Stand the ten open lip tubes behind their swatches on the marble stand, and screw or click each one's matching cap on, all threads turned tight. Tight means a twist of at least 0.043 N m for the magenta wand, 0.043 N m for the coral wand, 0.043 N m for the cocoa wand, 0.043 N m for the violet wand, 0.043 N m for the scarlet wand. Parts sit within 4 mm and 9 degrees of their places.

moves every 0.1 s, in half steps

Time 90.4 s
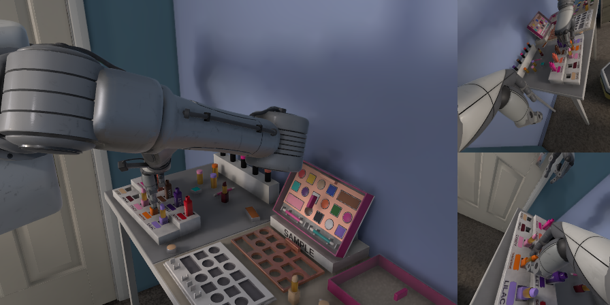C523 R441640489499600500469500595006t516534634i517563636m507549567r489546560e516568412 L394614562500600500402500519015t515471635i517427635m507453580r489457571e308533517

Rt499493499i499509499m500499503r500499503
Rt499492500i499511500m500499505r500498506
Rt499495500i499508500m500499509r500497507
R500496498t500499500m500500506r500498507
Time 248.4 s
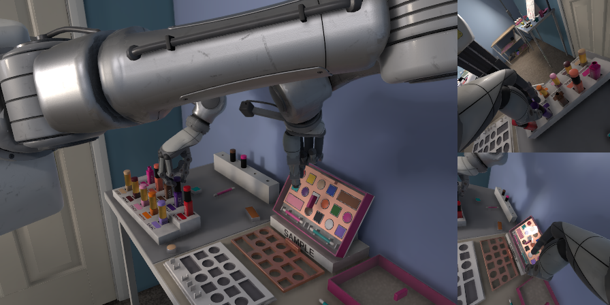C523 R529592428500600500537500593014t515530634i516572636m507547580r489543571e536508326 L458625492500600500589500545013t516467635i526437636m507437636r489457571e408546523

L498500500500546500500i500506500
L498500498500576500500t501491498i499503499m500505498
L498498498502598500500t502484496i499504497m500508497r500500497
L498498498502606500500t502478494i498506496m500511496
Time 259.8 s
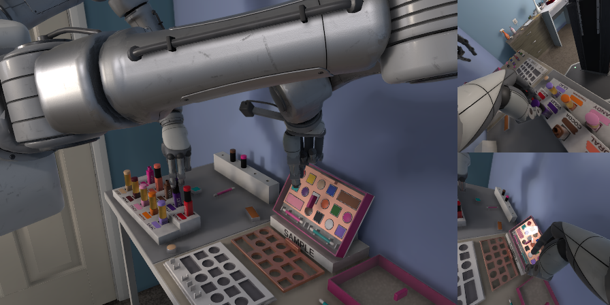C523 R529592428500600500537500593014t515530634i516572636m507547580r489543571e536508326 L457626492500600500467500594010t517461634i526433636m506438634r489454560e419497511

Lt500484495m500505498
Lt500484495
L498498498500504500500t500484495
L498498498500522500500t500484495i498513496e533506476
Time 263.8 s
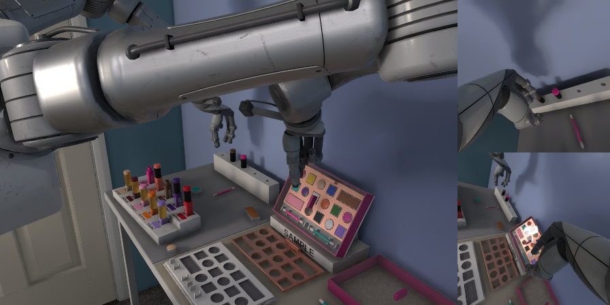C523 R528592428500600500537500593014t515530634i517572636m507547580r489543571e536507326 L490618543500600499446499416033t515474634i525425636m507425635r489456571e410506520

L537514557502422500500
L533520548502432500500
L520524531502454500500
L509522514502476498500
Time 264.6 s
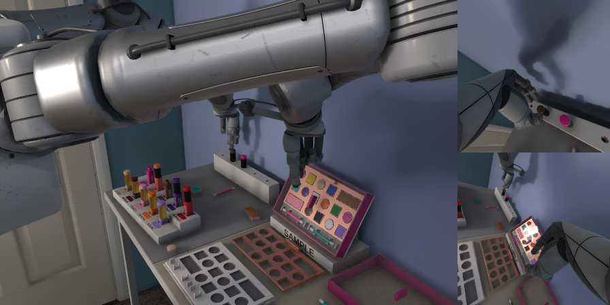C523 R528592428500600500537500593014t515530634i516572636m507547580r489543571e536507326 L496624552500600500488500401033t515474634i525425636m507425635r489456571e423521514

hold
hold
L496514499t501497500i500504500m500502500
L498528498t501494500i500506500m500505500
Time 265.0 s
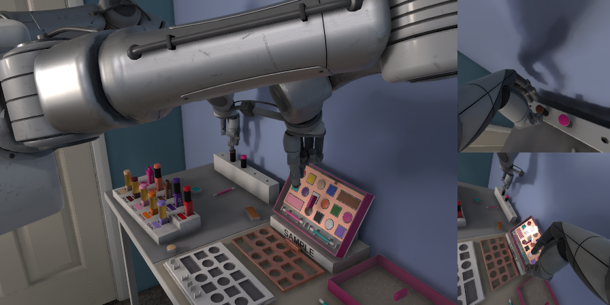C523 R529592428500600500537500593014t515530634i516572636m507547580r489543571e536507326 L497625552500600500488500401032t515473634i525425636m507425635r489456571e424522514

L498530498i500506500
L498522498t501495500i500506500m500505500
L496510499t501495500i500506500m500505500
L496504499i500506500m500505500
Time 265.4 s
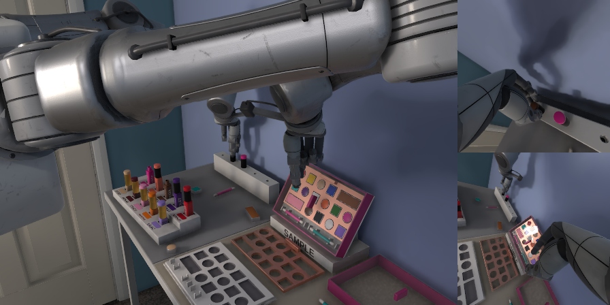C523 R529592428500600500537500593014t515530634i516572636m507547580r489543571e536507326 L497630552500600500488500401017t516466634i525434636m507432635r489456571e425526513

Lt501496500i500506500m500505500
Lt501495500i500507500m500505500
Lt500497499i500503499m500501499
L496496499t501490497i499504498m500503498r500500498
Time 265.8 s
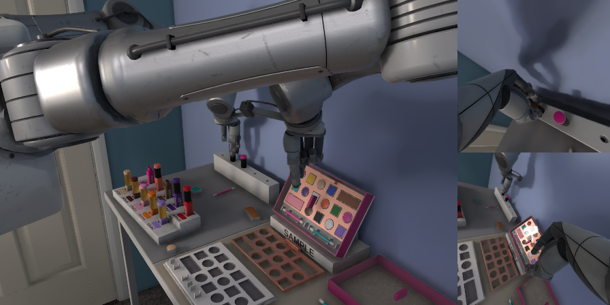C523 R529592428500600500537500593014t515530634i516572636m507547580r489543571e536507326 L497630552500600500488500401013t516465635i526438636m507435635r489456571e425526513

L496482499t502484494i498506496m500506496r500500497
L496460499t502482494i498508497m500508497r500500497
L496426499500498500500t502483494i498509497r500500497
L491400492500492500500t501484495m499509497r500500497
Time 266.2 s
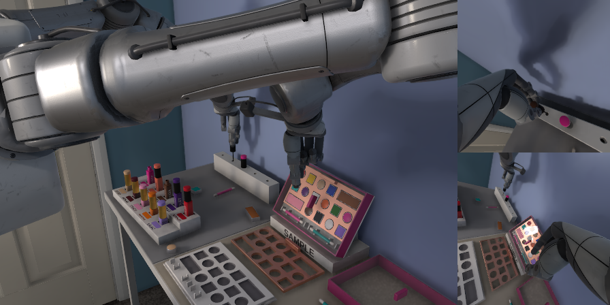C523 R529592428500600500537500593014t515530634i516572636m507547580r489543571e536507326 L497619552500600500490500401010t516462634i526438636m507434635r489456567e423520514

L468406469500464500500t501484495r500500497
L444426444500432500500t501484495r500499497
L432454431498416502500t501484495r500499497e517464477
L427474426498410502500t501484495r500499497
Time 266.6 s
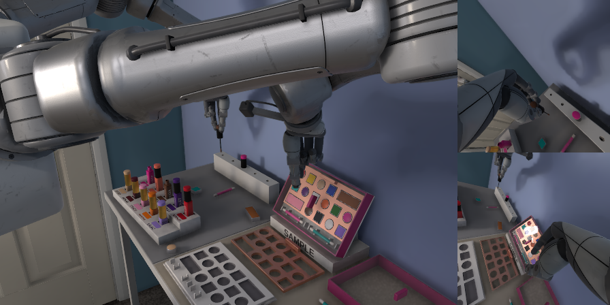C523 R529592427500600500537500593014t515530634i516572636m507547580r489543571e536507326 L485606540502600500538500408010t516463634i525438635m506435635r489455563e422506512

L425488426498406502500t501484495r500499497
L425492428497406504500t501484494
L425496428497408504500t501484494r500499498
L425498426498408502500t501484494r500499499
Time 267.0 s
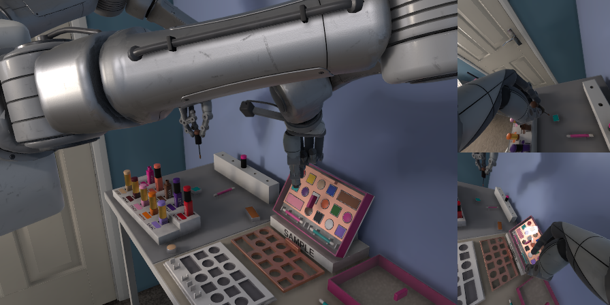C523 R529592428500600500537500593014t515530634i516572636m507547580r489543571e536508326 L470604524501600501589499454010t516463634i525438636m506435635r489454561e422505512

L425498426498408502500t501484495e478512520
L427500426496408501500t501484495e466508526
L430502431496414501500t500484495
L437502440498422502500t500484495
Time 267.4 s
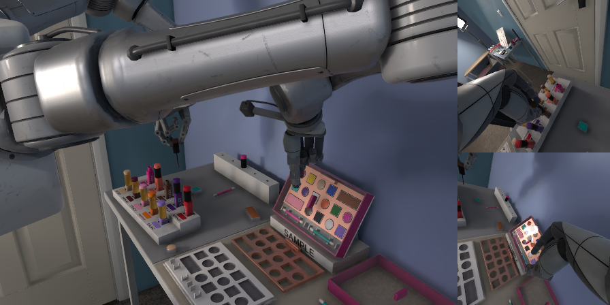C523 R529592428500600500537500593014t515530634i517572636m507547580r489543571e536507326 L455604509501600501599499517010t516463634i525438635m506435635r489454560e414505517

L452504456498442502500t500484495
L469504471496464501500t500484495
L485506485496482501500t500484494
L495506495t500484494
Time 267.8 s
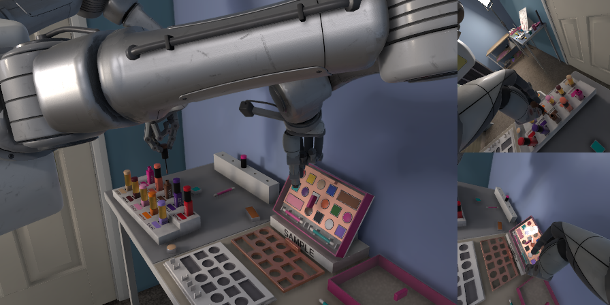C523 R529592428500600500537500593014t515530634i517572636m507547580r489543571e536507326 L450605504500600500592500539010t516463634i525438636m506435635r489454560e407506521

L498504500t500484494
Lt500484495
Lt500484495
Lt500484495
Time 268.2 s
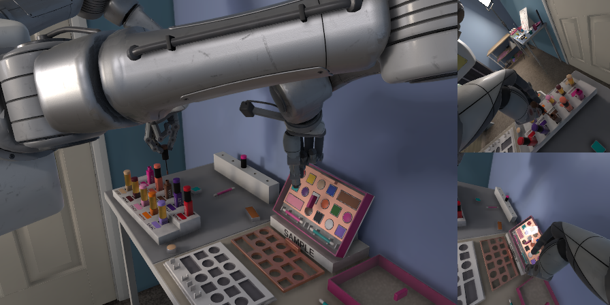C523 R529592428500600500537500593014t515530634i516572636m507547580r489543571e536507326 L450606504500600500592500540010t516463634i525438635m506435635r489454560e407507522

Lt500484495
Lt500484495
L496500501t500484495
L496506501500500502500t499484495
L495514503t499484495
L495518503500500502500t499484494
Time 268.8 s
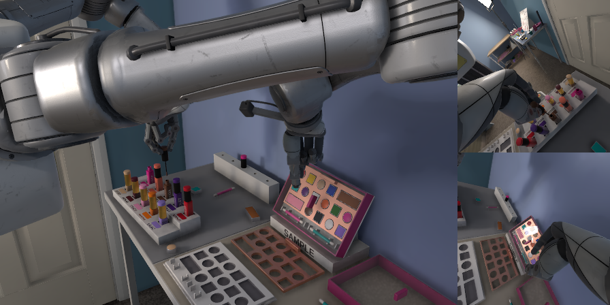C523 R529592428500600500537500593014t515530634i516572636m507547580r489543571e536507326 L450607504499600500592501540010t516463634i525438635m506435635r489454560e408508522

L496520501t499484494
L496520499t499484494
L498520500t499484495
L498526500t499484495
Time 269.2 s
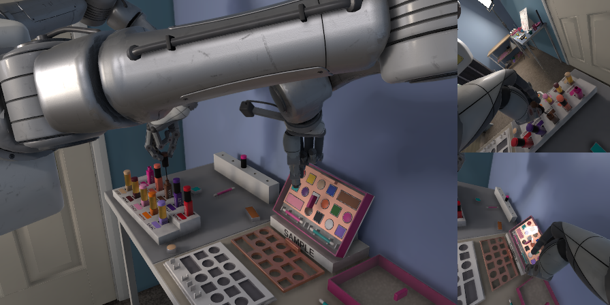C523 R529592428500600500537500593014t515530634i517572636m507547580r489543571e536507326 L450612504498600499592502540010t516463634i525438635m506435635r489454560e409512522

L496534499t499484495
L496536499t499484495
L498536500t499484495
L498532500t499484495
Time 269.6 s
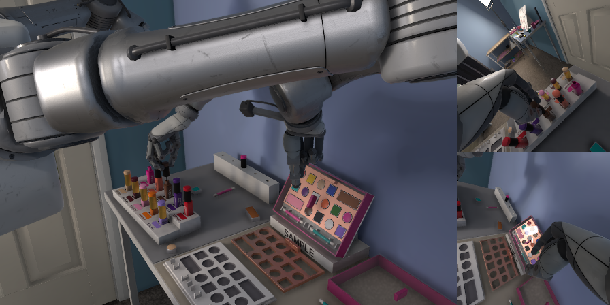C523 R529592428500600500537500593014t515530634i517572636m507547580r489543571e536507326 L449619504498600499592502540010t516463634i525438635m506435635r489454560e411517522

L498526500t499484495
L496518499t498484494
L496512499t498484494
Lt498484494
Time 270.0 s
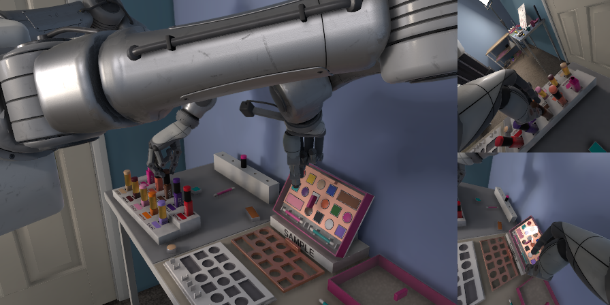C523 R529592428500600500537500593014t515530634i516572636m507547580r489543571e536507326 L449624504498600499592502540010t516463634i525438635m506435635r489454560e412521522

L498502500500504500500t498484495
L498502500500524500500t498484495e521498488
L498502500500548500500t498484495
L498502498500576500500t498484495
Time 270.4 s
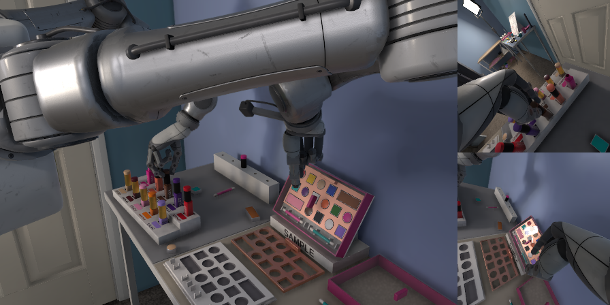C523 R529592428500600500537500593014t515530634i516572636m507547580r489543571e536507326 L450625504498600499597502522010t516463634i525438635m506435635r489454560e415519520

L498502498500600500500t498484495e548468463
L498502498502610500500t498484494
L498502498502612500500t498484494
L496502497502612500500t498484494i499508497
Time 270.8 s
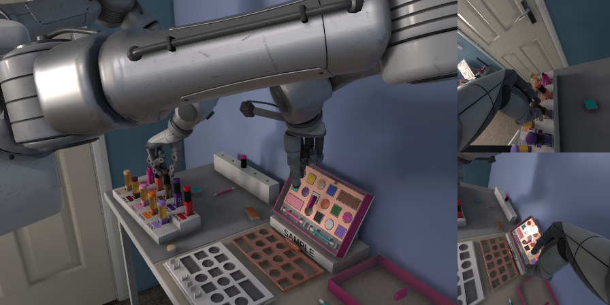C523 R529592427500600500537500593014t515530634i516572636m507547580r489543571e536508326 L450625504499600501590501456010t516463634i525438635m506435635r489454560e423511513

L496502497502612502500t497484495
L496502497502612502500t497484495e499476494
L496502499500610500500t497484495
L494502499500608500500t497484495e467486522
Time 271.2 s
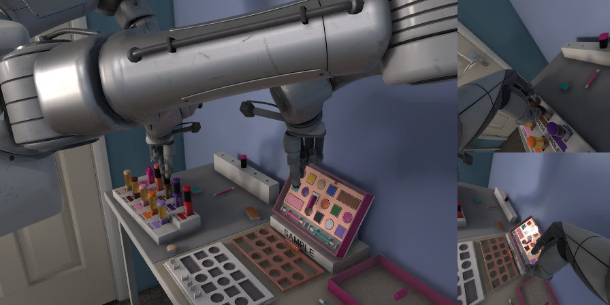C523 R529592428500600500537500593014t515530634i516572636m507547580r489543571e536508326 L450625504499600502518502402009t516463634i526439635m506436635r489454560e423504510

L494502499502610500500t497484495i498507498
L494502499500610498500t497484495e432496543
L493502496498608498500t497484495e383516572
L492502498498608498500t497484495e351530578
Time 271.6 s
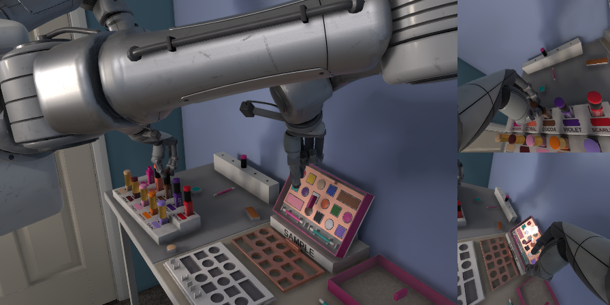C523 R529592427500600500537500593014t515530634i516572636m507547580r489543571e536508326 L450625503500600501441501419009t516463634i526439636m506435635r489454560e407502520

L492502500500604498500t497484495e352526564
L492502500500582498500t497484495e386522540
L496502501500560498500t497484495e420516524
L496502501498558498500t497484495e442508513
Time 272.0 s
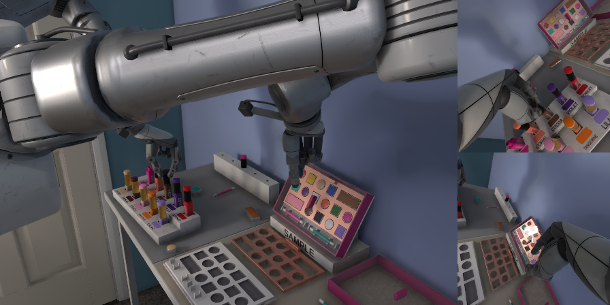C523 R528592428500600500537500593014t515530634i516572636m507547580r489543571e536508326 L449625503501600502405502470009t516463634i526439636m506435635r489454560e383506530

L496502501498570500500t497484495m501508496e464496505
L495502503498586500500t497485495
L495504503498596500500t496485495
L498502502500604500500t496485495e597462465
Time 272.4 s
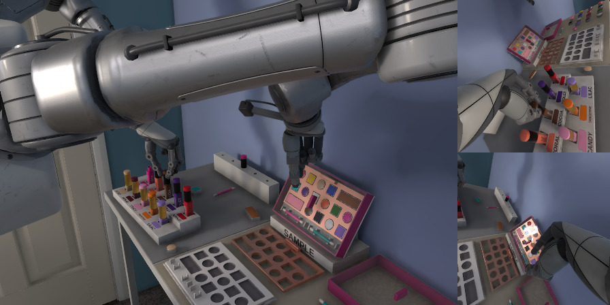C523 R528592428500600500537500593014t515530634i517572636m507547580r489543571e536508326 L449625503502600500405502530010t516463634i526439636m507435635r489454560e384501528

L497502504500604500500t496485495e613470458
L499502504498586500500t496484495m499508497e602490461
L497500504500562502500t496485495
L496500501500534502500t496485495
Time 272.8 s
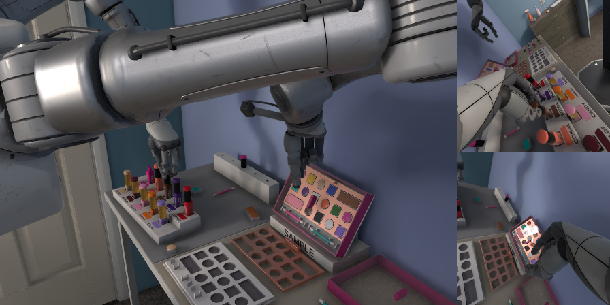C523 R529592428500600500537500593014t515530634i517572636m507547580r489543571e536507326 L449625503502600499437502578010t516463634i526439636m507435635r489454560e403496520

Lt496485495
Lt496485495
Lt496485495
Lt497488496i499506497m500507497
L498502500500498500500t499496499i500502499m500502499
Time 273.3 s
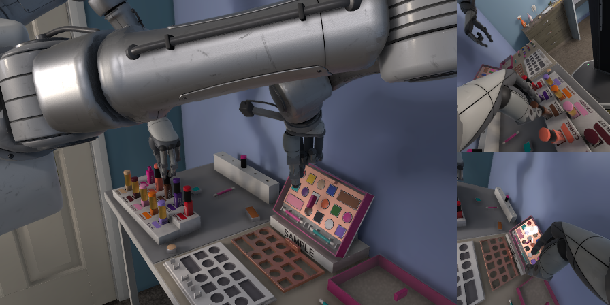C523 R529592428500600500537500593014t515530634i516572636m507547580r489543571e536507326 L449625504501600498445502584010t516463634i526439636m507435635r489454560e404497520

Lt500501500i500499500m500499500
hold
Lt500501500i499499500m500499500
Lt500501500i500499500m500499500
Lt500503500i500497500m500497500
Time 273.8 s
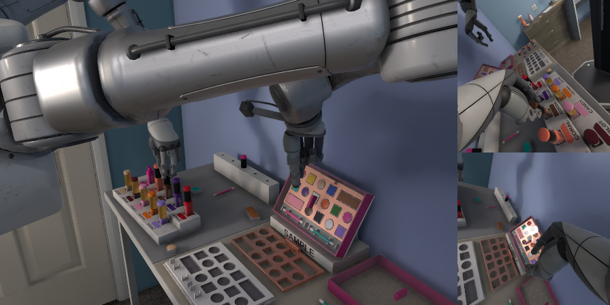C523 R529592428500600500537500593014t515530634i516572636m507547580r489543571e536507326 L449625504501600498445502583013t516465634i526437636m507433635r489454560e404497520

Lt499506500i500491500m500493500r500501503
L498498500500494500500i499490500r500502506
L498498500502474500500t500503500i500494500m500497500r500502508
L498496498504450501500i500499500m500501500r500502507
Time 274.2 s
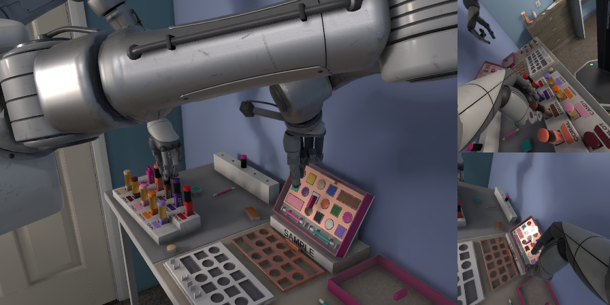C523 R529592428500600500537500593014t515530634i516572636m507547580r489543571e536507326 L449626504501600499438501578027t515470634i525428636m507426635r489456566e403496520

L498496498502422500500m500502500r500501505
L498498498500402500500
L499500496498396500500
L496502497498396500500r500500501e354614556
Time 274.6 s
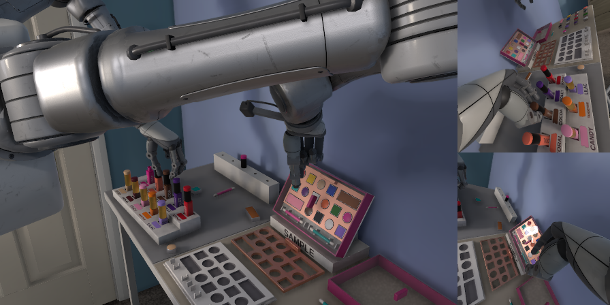C523 R529592428500600500537500593014t515530634i517572636m507547580r489543571e536507326 L450625503500600500405500532025t515470634i526429635m507428635r489457570e383503529

L493500503500398500500
L497496505502396498500e447610520
L502496502503394496500
L505498497503392496500
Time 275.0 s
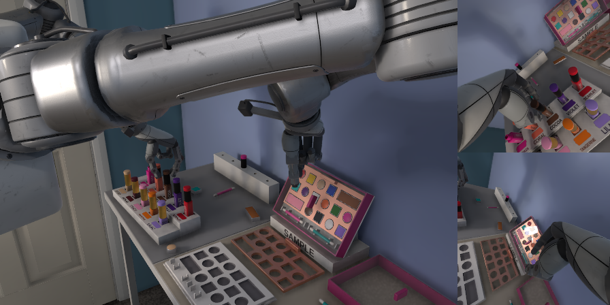C523 R528592428500600500537500593014t515530634i517572636m507547580r489543571e536508326 L449625503499600499410499456025t515470634i526429635m507428635r489457571e370525534

L505498497502388498500e583568492
L502500498502386500500
L502500500502386500500
L500500498502386500500e585558474
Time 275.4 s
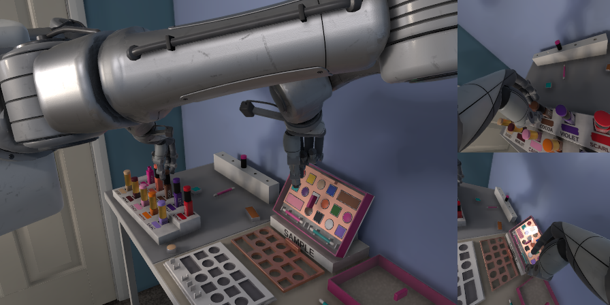C523 R529592428500600500537500593014t515530634i517572636m507547580r489543571e536508326 L449625504500600499484499401025t515470634i526429635m507428635r489457571e386539532

L500500498502386500500e591516472
L500502498502386502500e596472470
L500500500502386502500e584458470
Re502506502 L502496502502384500500e554470474
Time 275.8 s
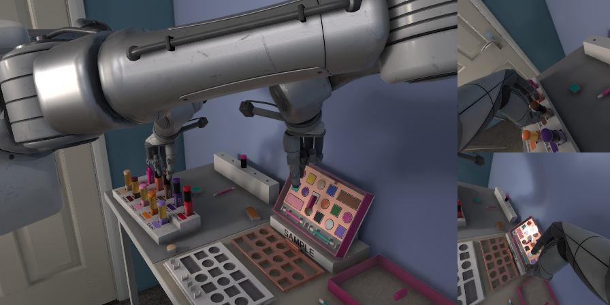C523 R529592428500600500537500593014t515530634i516572636m507547580r489543571e536507326 L449625503500600500564500423025t515470634i526429635m507428635r489457571e404537526

L501498504500384498500
L497500504498384500500e494532501
L495500503498384500500
L498502502500384498500
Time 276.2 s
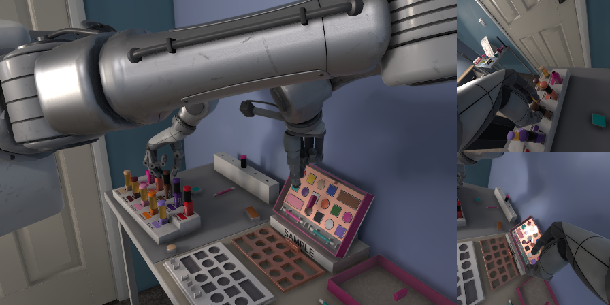C523 R529592428500600500537500593014t515530634i516572636m507547580r489543571e536508326 L449625504500600500600500499025t515470634i526429635m507428635r489457571e404541526

L498502502500384498500
L496500501498388498500
L496500501498408498500
L498500502498434498500
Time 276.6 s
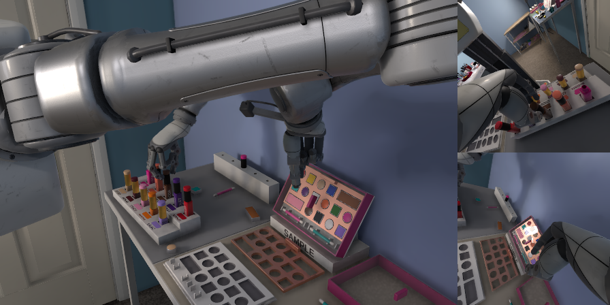C523 R529592428500600500537500593014t515530634i516572636m507547580r489543571e536508325 L449625504500600500571500571025t515470634i526429635m507428635r489457571e392547529

L500500502500464498500
hold
hold
L498500498
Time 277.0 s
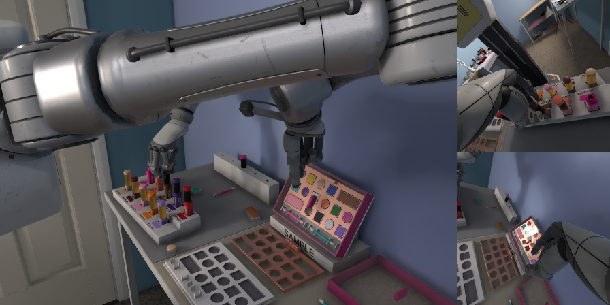C523 R529592428500600500537500593014t515530634i516572636m507547580r489543571e536508325 L449625504500600501559500581025t515470634i526429635m507428635r489457571e388548530

Lt500499500i500502500m500501500
L500500498498498500500t501496500i500505500m500504500
L502500498i500505500
Lt501496500i500506500m500504500
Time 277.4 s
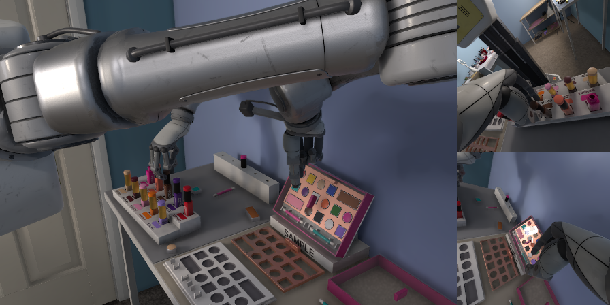C523 R528592428500600500537500593014t515530634i516572636m507547580r489543571e536508325 L450625504500600500558500581019t516467634i526433636m507431635r489457571e389549530

Lt501496500i500506500m500504500
Li500506500m500504500
L498498500502506500500t500501500m500504500
L498498500502524500500t500497499i499503499m500501500
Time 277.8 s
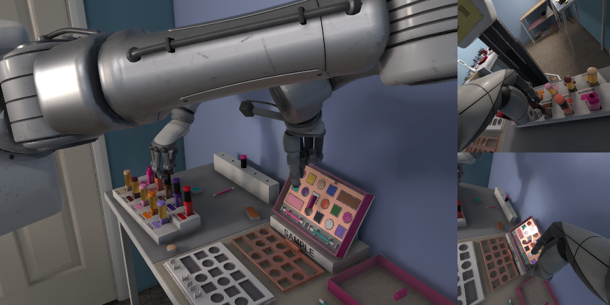C523 R528592428500600500537500593014t515530634i516572636m507547580r489543571e536508325 L450625504500600500560500580013t516466634i526438636m507435635r489457571e389549530

L498498500500548500500t501490497i499505498m500503498r500499498
L500498500500576500500t502482495i498507497m500505497r500500497
L500498498500598500500t502482494i498508497m500506497r500500497
L499498496502608500500t501483495i498509497m500507497r500500497
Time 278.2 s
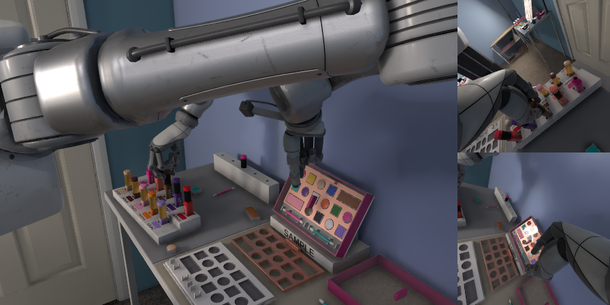C523 R529592428500600500537500593014t515530634i516572636m507547580r489543571e536508325 L450625504501600500592500539011t516463634i526438636m507435635r489457569e399545527

L498498498502612500500t501484495m500508497r500500497
L498498500502612500500t501485495r500500497
L498498498502612500500t501484495r500500497
L496498497502612500500t501484495r500499497
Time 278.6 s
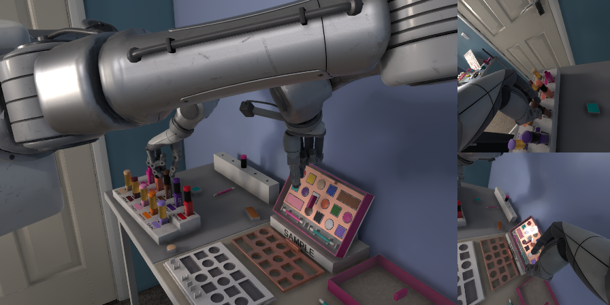C523 R529592428500600500537500593014t515530634i516572636m507547580r489543571e536508325 L450626504501600500591499458011t516463634i526438636m507435635r489456565e406537525

L496498499500610500500t501484495r500499497e509448498
L496498499500610500500t501484495r500499497
L496498499502610500500t501484495r500499498
L496496499502608500500t501484495r500499498
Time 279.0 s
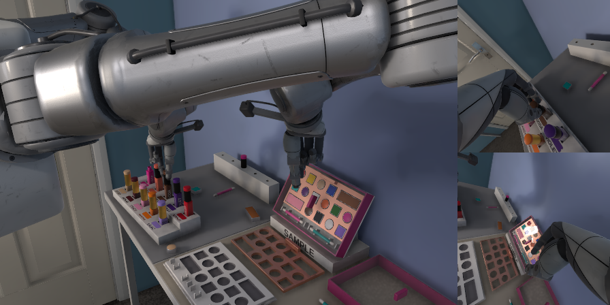C523 R529592428500600500537500593014t515530634i516572636m507547580r489543571e536508325 L450626504501600500528500404011t516463634i526438636m507435635r489455561e405526525

L496498499500608500500t501484495r500498499
L496498501500610500500t501484495
L496498501500608500500t501484495e438450516
L496498501500608498500t501484495
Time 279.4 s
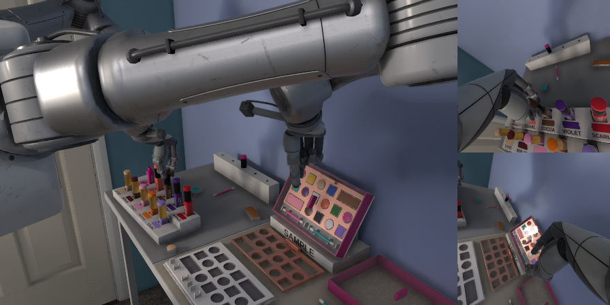C523 R529592428500600500537500593014t515530634i517572636m507547580r489543571e536508325 L450626503499600500448500414011t516463634i526438636m507435635r489453560e395516529

L496498499498608498500t501484495
L496498501498608500500t501484495e416472513
L495498503498606500500t501484495e427486510
L495498503498604500500t501484495e476472497
